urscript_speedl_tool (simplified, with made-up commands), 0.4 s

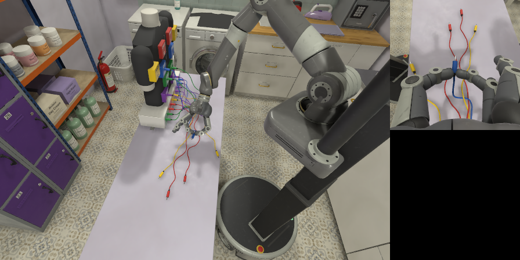R 20 786 637, -25 75 -61, -96 -9 28, 4, tips 0 -15 159, 30 96 176, 0 12 161, -30 96 176. Base. Camera 887, 3 76 64, 100 -3 0

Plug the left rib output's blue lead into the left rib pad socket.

speedl(in_tool([-0.037, -0.072, -0.250, -0.41, 0.04, 0.77]), a=5)
rq_move(255)
set_thumb([0.000, 0.018, -0.013])
set_index([0.000, 0.000, 0.000])
set_middle([0.000, -0.025, -0.023])
set_ring([0.000, 0.000, 0.000])
set_base([0.000, 0.000, 0.000])
